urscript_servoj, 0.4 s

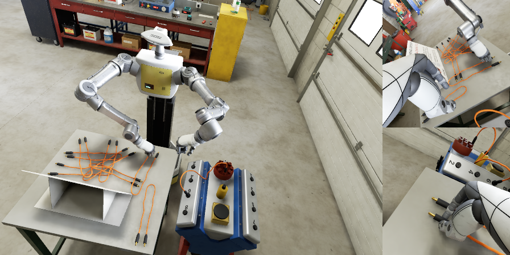R joints 85 34 -109 109 74 -17 20, 506 66 22, -17 2 -99, 15 99 -1, 0, tips 17 42 132, 17 62 134, 7 49 68, -11 46 60. L joints 77 52 -36 63 107 -102 -55, 721 304 345, -3 3 -100, -1 100 4, 15, tips 15 -28 134, 16 -73 136, 7 -47 80, -11 -44 71. Torso joints 775. Base. Camera 1487 322 1200, -75 -1 -66, -14 98 14
servoj([1.4846, 0.5950, -1.9046, 1.9005, 1.2847, -0.3026, 0.3487]) # right
rq_move(255) # right
set_thumb([0.017, 0.042, 0.132]) # right
set_index([0.017, 0.062, 0.134]) # right
set_middle([0.007, 0.049, 0.068]) # right
set_ring([-0.011, 0.046, 0.060]) # right
servoj([1.3401, 0.9005, -0.6288, 1.0964, 1.8591, -1.7851, -0.9632]) # left
rq_move(217) # left
set_thumb([0.015, -0.028, 0.134]) # left
set_index([0.016, -0.073, 0.136]) # left
set_middle([0.007, -0.047, 0.080]) # left
set_ring([-0.011, -0.044, 0.071]) # left
set_torso([0.775])
set_base([0.000, 0.000, 0.0000])

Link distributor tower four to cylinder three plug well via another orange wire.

servoj([1.5394, 0.6199, -1.8947, 1.9410, 1.3419, -0.3134, 0.3393]) # right
set_thumb([0.019, 0.069, 0.119]) # right
set_index([0.023, 0.035, 0.119]) # right
set_middle([0.007, 0.048, 0.068]) # right
servoj([1.3405, 0.9001, -0.6290, 1.0952, 1.8589, -1.7853, -0.9639]) # left
set_thumb([0.015, -0.028, 0.135]) # left
set_index([0.016, -0.073, 0.135]) # left
set_middle([0.006, -0.047, 0.079]) # left
set_ring([-0.011, -0.044, 0.072]) # left
set_base([0.000, 0.000, -0.0003])
